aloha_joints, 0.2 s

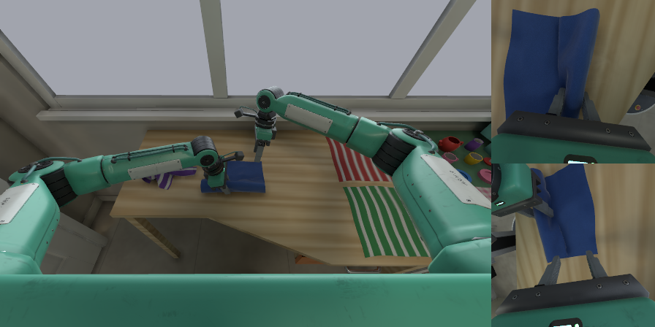R joints 70 20 -78 78 88 -91 -33, 607 -44 838, -25 16 -95, 97 0 -26, 52. L joints 60 35 -84 105 68 -71 -21, 514 68 759, 0 -26 -97, -100 -1 0, 32. Torso joints 611. Base. Head 0 52. Camera 131 0 1395, 61 0 -79, 0 -100 0
[1.050, 0.603, -1.473, 1.824, 1.194, -1.237, -0.363, 0.29, 1.220, 0.357, -1.364, 1.360, 1.533, -1.586, -0.584, 0.47, 0.611, 0.000, 0.000, 0.000, -0.002, 0.907]

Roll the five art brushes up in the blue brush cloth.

[1.050, 0.603, -1.473, 1.824, 1.195, -1.238, -0.364, 0.28, 1.220, 0.357, -1.364, 1.360, 1.533, -1.586, -0.584, 0.47, 0.611, 0.000, 0.000, 0.000, -0.002, 0.907]
